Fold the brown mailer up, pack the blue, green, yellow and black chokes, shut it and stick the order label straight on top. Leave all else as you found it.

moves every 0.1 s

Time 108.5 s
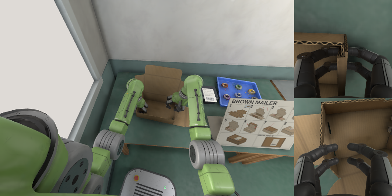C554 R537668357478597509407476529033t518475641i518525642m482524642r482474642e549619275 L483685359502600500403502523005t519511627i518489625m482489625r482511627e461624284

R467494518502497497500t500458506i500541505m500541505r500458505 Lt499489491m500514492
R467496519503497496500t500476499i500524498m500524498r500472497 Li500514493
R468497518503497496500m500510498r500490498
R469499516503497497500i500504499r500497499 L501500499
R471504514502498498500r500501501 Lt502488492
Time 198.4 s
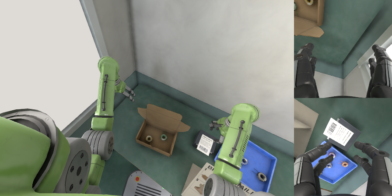C553 R599670311502600502502498600050t519467647i518533647m482533646r482467647e557622245 L459646361503599513401501514126t519574647i518426647m482426647r482574647e454612281

R551516482500516500500e517508506
R548516476500516500500e516508503
R546516472500515499500
R545515469500515499500 L499499498
R545515469500514500500
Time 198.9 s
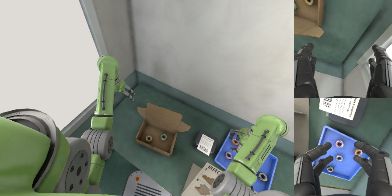C553 R621676300501600501527498596050t519467647i518533647m482533646r482467647e566624246 L459644361503599513401501514126t519574647i518426647m482426647r482574647e454611281

R545515469500514500500
R545515469499514499500
R544514468499513499500
R544513468500512499500
R545512467500512500500
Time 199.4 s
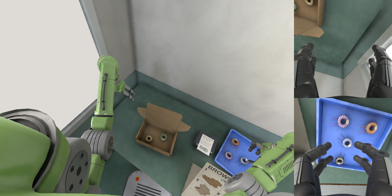C553 R647685283500600501551499586050t519467647i518533647m482533646r482467647e579624246 L459645361503599513401501514126t519574647i518426647m482426647r482574647e454611281

R544512466500512500500
R542513465500512499500
R537518467500510499500
R531524471499508499500
R519533482499505499500
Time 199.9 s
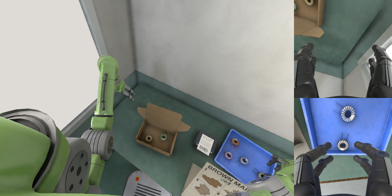C553 R666693268499600501566500575050t519467647i518533647m482533646r482467647e595621244 L459645361503599513401501514126t519574647i518426647m482426647r482574647e454611281

R507537492
R500526497
hold
R499500500
hold
